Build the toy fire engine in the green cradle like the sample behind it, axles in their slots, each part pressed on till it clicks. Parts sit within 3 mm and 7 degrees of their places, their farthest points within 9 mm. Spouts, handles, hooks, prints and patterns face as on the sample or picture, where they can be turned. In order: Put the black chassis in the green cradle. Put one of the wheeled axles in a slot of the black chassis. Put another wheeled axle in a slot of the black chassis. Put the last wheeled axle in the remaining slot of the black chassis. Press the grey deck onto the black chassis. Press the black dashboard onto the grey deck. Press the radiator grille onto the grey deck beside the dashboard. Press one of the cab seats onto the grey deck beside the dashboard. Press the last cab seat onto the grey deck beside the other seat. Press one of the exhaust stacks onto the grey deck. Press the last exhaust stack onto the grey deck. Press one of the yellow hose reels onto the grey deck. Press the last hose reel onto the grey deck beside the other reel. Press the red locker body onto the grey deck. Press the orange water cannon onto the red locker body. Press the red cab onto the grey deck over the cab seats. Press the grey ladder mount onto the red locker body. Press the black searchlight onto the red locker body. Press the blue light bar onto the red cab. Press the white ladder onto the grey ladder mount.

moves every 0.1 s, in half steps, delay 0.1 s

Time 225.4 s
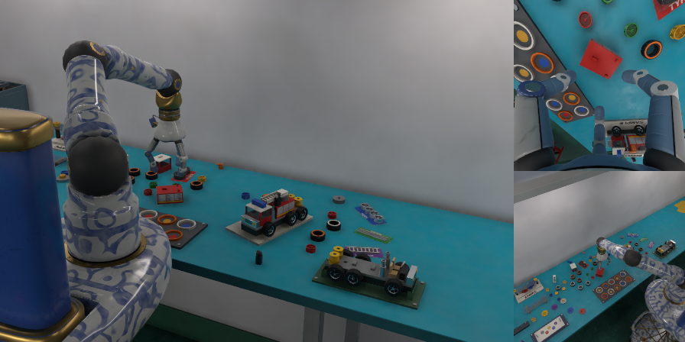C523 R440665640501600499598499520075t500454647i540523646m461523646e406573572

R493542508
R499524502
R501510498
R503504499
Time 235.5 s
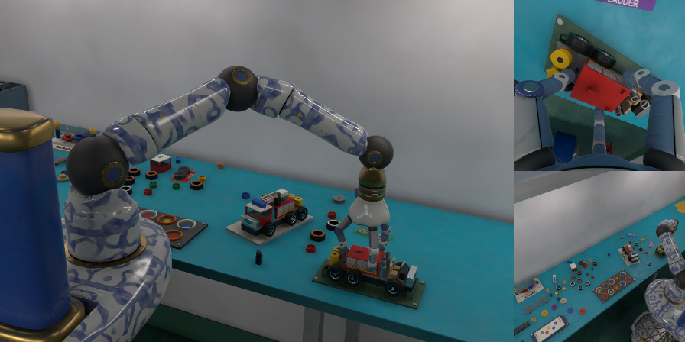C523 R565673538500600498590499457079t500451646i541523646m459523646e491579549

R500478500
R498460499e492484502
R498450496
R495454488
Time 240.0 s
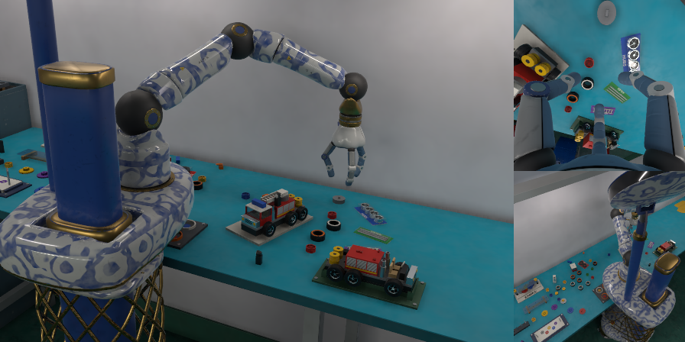C523 R563657621500600499591499458060t500463647i533519646m467519646e489569632

R412492581498470499500t500512500i490495500m510494500e420466544
R404500588498456499500t500512500i490495500m510494500e415468541
R403500590498444499500t500505500i490495500m510494500e412466533
R403500590497438498500t500505500i497498500m504498500
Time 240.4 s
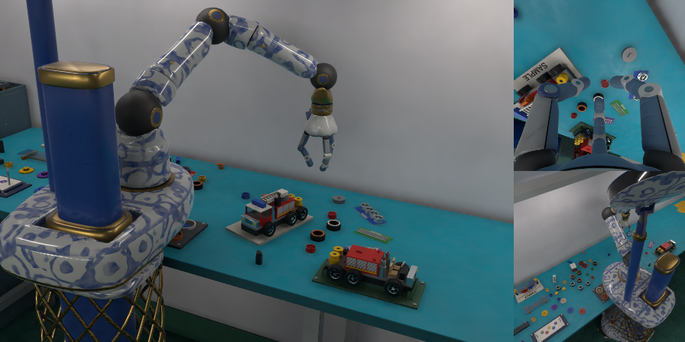C523 R545656638502600498598497481033t500477647i522513646m478513647e472561641

R401500589497438498500t500503500i497498500m504498500
R401502589498440499500t500504499i497498499m504498499
R403500590499438497500t500513494i484490492m517490491
R403500590499438497500t500501500i498499500m501499500
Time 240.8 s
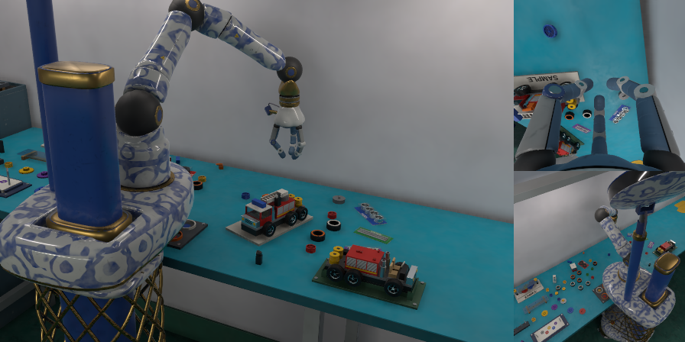C523 R525656657505600498596496526022t500481646i517510646m484510646e455553644

R401500589499438497500t500507497i492495496m509495496e432486503
R404500588499438497500t500494503i506504504m493504504
R403500590501438498500
R404504588502438497500
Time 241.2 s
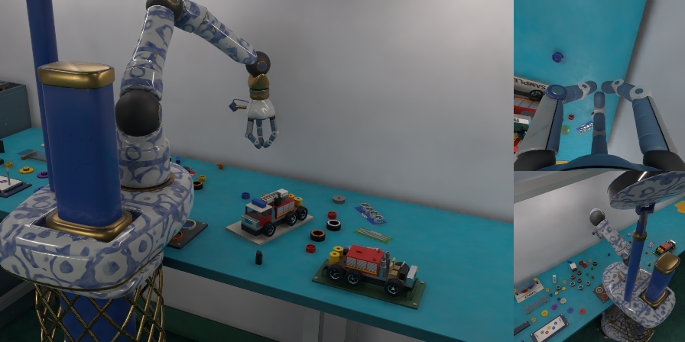C523 R505656676508600500574494566011t500486645i512507644m489506644e440550645

R405512586502440497500
R405526586502440497500e462514511
R411542580503442499500e470524520
R427558569503454499500
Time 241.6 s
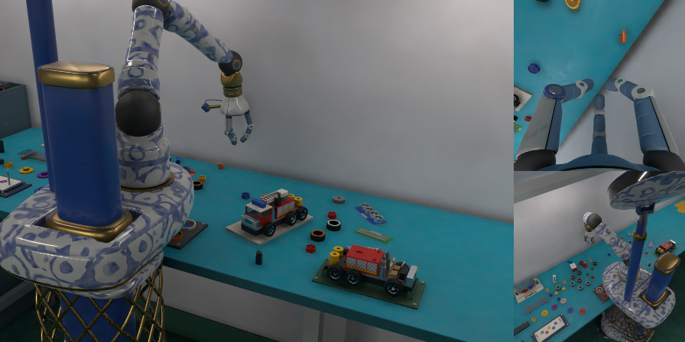C523 R485660694510599505538492592020t500482646i516509646m485509646e431550645

R442568554503470499500
R461570536503484499500
R479562520
R493544508502498501500
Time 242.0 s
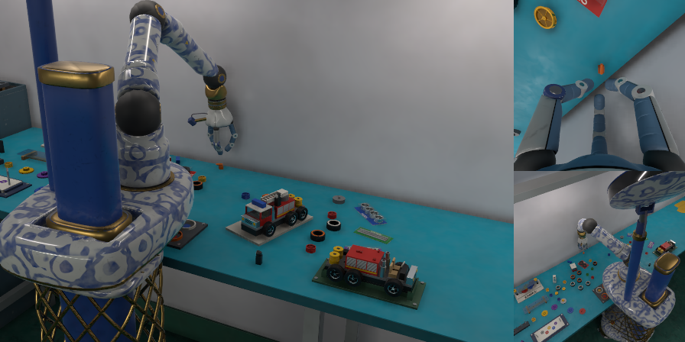C523 R474674704509599507519491598020t500482646i516509646m485509646e427558651

R499530502
R500514500
hold
hold
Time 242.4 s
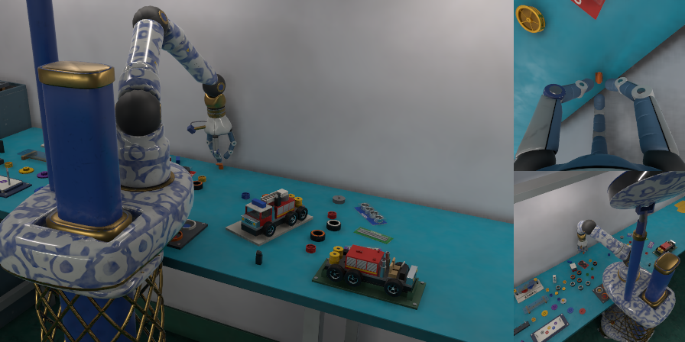C523 R473679705509599508519491598020t500482646i516509646m485509646e429562654

R501500498
R501502498
R500512500500502500500
R502524501
R502530501500502500500
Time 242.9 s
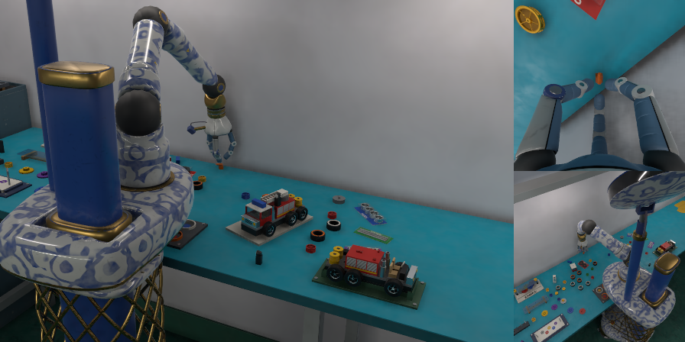C523 R473680705509599508519491598020t500482646i516509646m485509646e429563654

R503530499
R500522500502502501500
R500516500
R500508500
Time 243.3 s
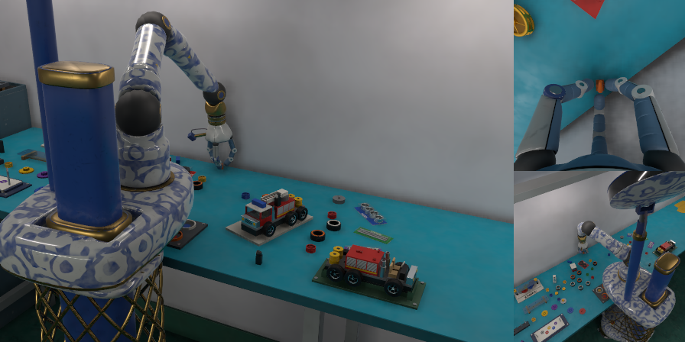C523 R473686705509599508520491597020t500482646i516509646m485509646e430566656

hold
R500500500t500502500i498499500m502499500
Rt500505500i496498500m503498500
Rm504498500
Rt500504500i496497500m504498500
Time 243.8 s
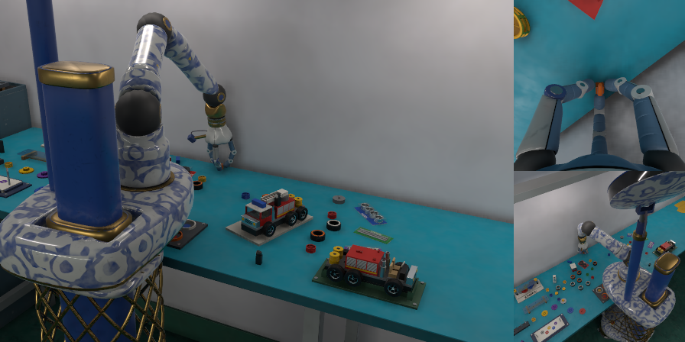C523 R473687705508599508521490597017t500484646i514509646m486508646e431567656

Rt500499500i501500500m502499500
Rt500505498i494496497m505497497
Rt500510495i488492493m511493493
Rt500514493i483490489m515491490
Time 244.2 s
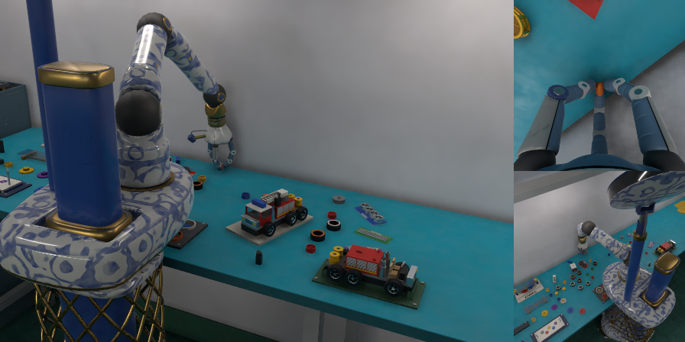C523 R473687705508599508521490597014t500485647i513508647m488507647e431567656

Rt500509496i489493494m509495495
Rm508496496
hold
hold
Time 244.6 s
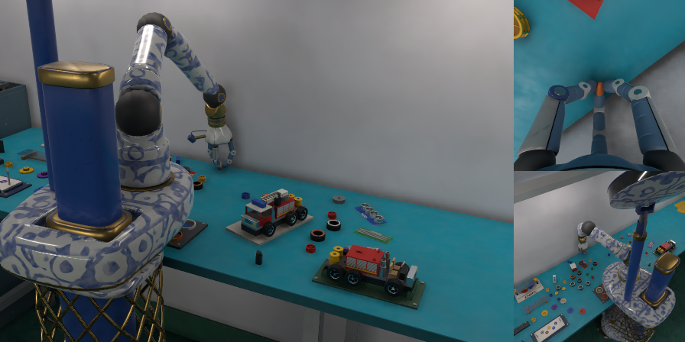C523 R473687705508599508521490597010t500487646i512508646m489506645e431567656

R500484500
R501466498
R506442490e486466480
R512424479i490492494e487450470
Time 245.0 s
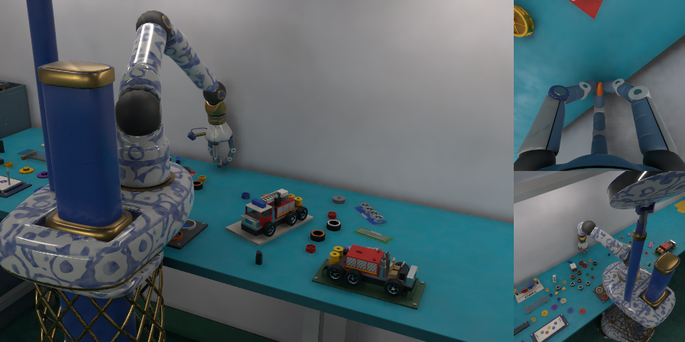C523 R473684705508599508521490597010t500487646i512508646m489506645e430565655

R522410457498502499500t500509495i490491493
R536406436498506499500t500510494i488490492m510495494
R548416415500518500500t500512493i486490491m512494493
R555432403500530500500i486489491
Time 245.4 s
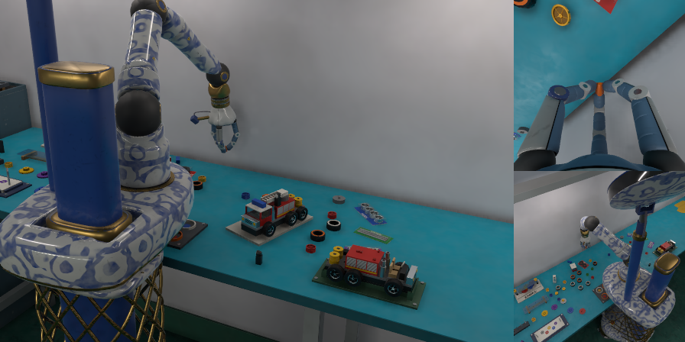C523 R478667697509599508522490597010t500487646i512507646m489506645e429552647

R558452397497548501500t500512494
R558468397497564501500e499476477
R556486401497572501500e499490490
R554496404497574501500e505500498
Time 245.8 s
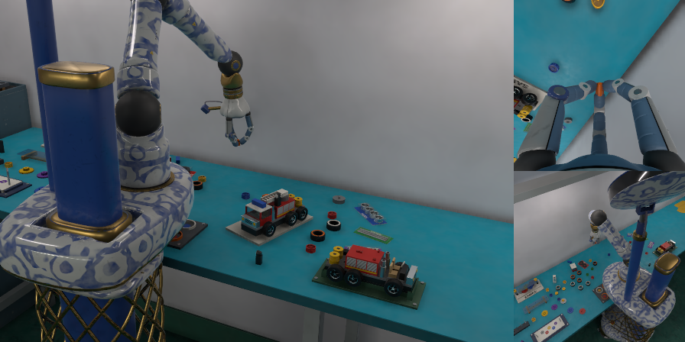C523 R490655676511599506552489585010t500487646i512507646m490506645e431541637

R552500408497572501500e511506504
R551500410497572501500e516508509
R552500408497572501500t500510495i488490492m509495495e521510512
R554500409497572501500t500508496i491491494m506496497e526514515
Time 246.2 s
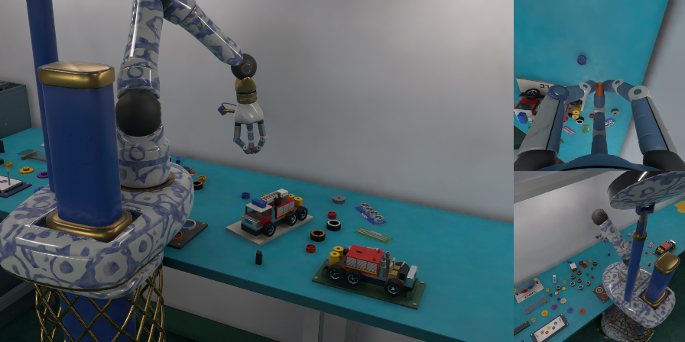C523 R501654656511599499588490547010t500487646i512507646m490506645e433541637

R553500411500572500500e531516515
R551500410500574500500
R552500408499572502500
R554500409497570501500m507497497
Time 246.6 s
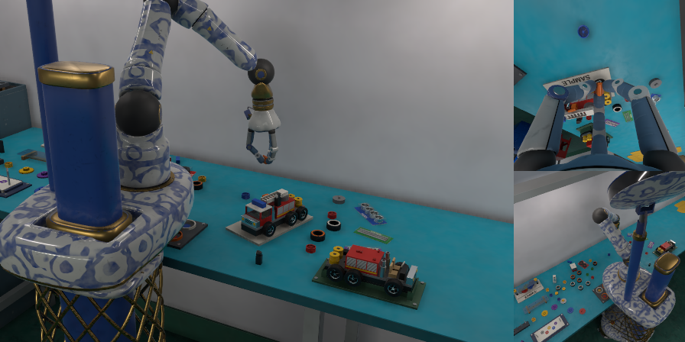C523 R512654637509599494599491496010t500486646i512507646m489506645e440544640

R554500409498572499500
R551500410500572500500
R551498410500572500500t500509496i490491493m508496496e570534505
R554500409498570499500t500511495i488490492m509495495e572538502
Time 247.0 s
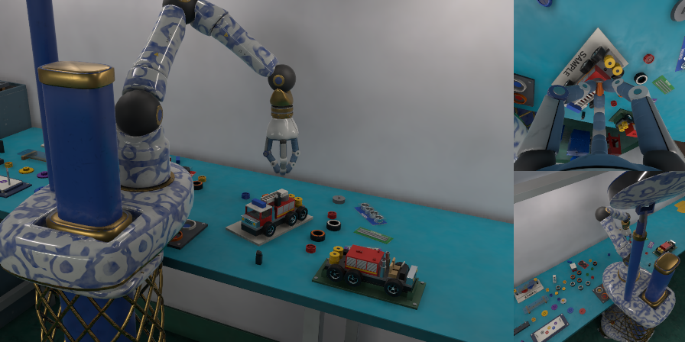C523 R522654618504599490584491446010t500486646i512507646m489506645e453549641

R554500409498572499500t500509495i490491493m508496496e577538493
R552498408500572500500t500511494i488490492m509495495e582538485
R552498408501572498500t501512494i487489491m510494494e585540477
R552500408500570500500i486489491m511494494
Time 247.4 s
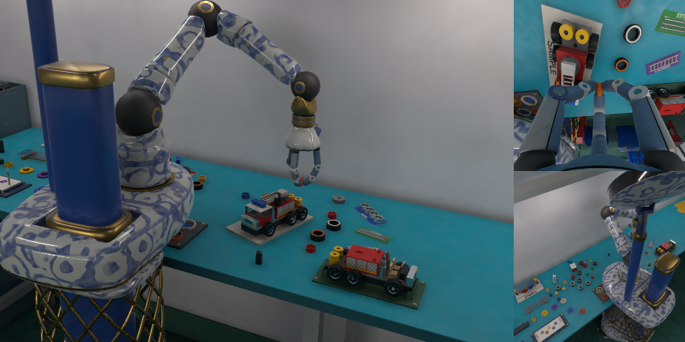C523 R533654598499599489545491411010t500486646i512507646m489506645e470557640

R552500408500570500500
R553498406499572497500t501513494
R551498407499572497500
R550498409501570498500e574542438
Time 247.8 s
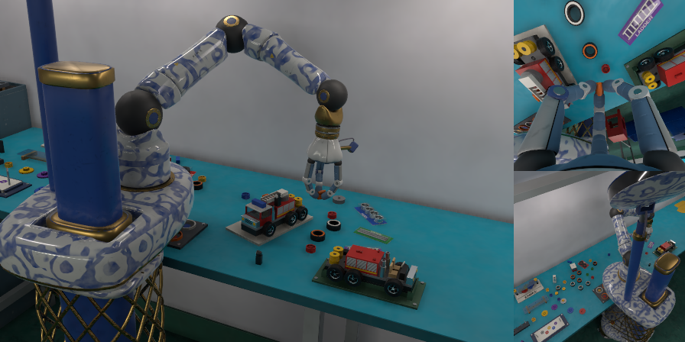C523 R544654579494599491495491401010t500487646i512507646m490506645e488565631

R552498405500572500500
R554498404498572499500
R557498399499568497500
R558500393499562497500
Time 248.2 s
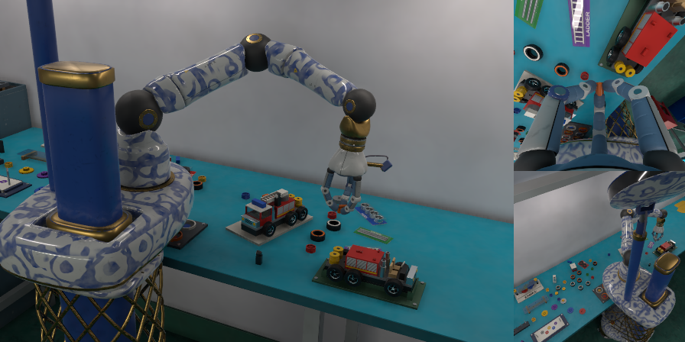C523 R555654559490599495445491417010t500487646i512507646m490506645e503574616

R558504393499546497500
R552512403499530497500
R541524427499514497500t501513493i486488490
R529536452499504497500e517542441
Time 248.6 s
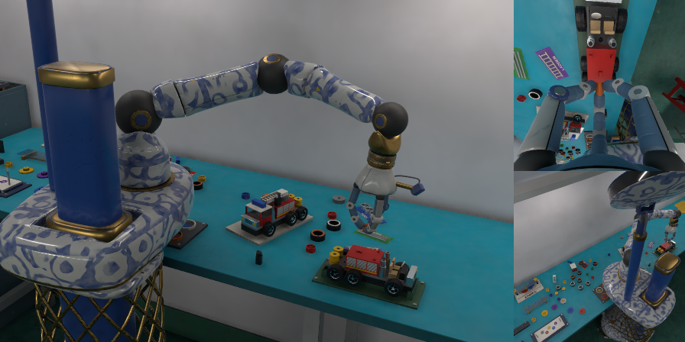C523 R567655538490599498420491441010t500487646i512507646m490506645e513582592

R516536477
R507528492501500498500
R503514499t501511494i488489492m507495496
Rt501509495i490491493m504497498
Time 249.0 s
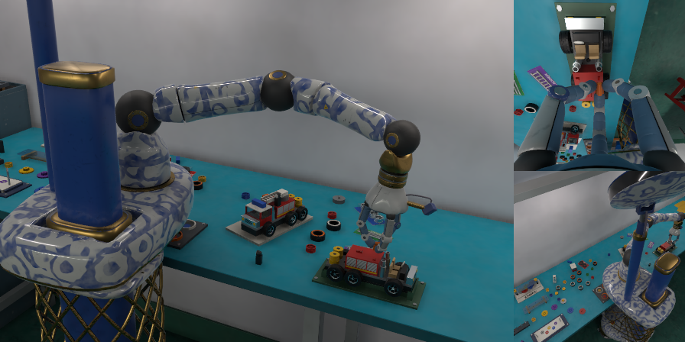C523 R571662531490599499418491443010t500487646i512507646m490506645e515589583

Rt501509495
Rt501510495
Rt501510495
hold
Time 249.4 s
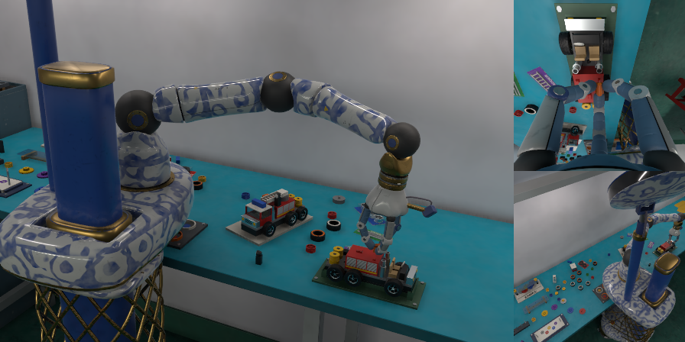C523 R571663531490600499418492443010t500486646i512507646m489506646e515589583

R497502501499500497500
R497508501498500495500
R497512501498500495500
R497514501498500496500
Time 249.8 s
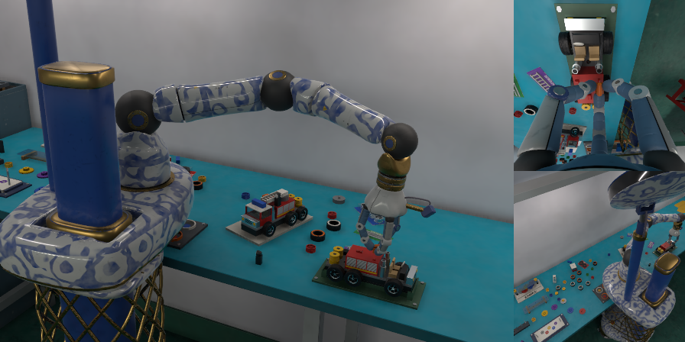C523 R571664531492600499418493443010t500486646i512507646m489506646e515589585

R497514501
R499512502
R500512500
R500512500
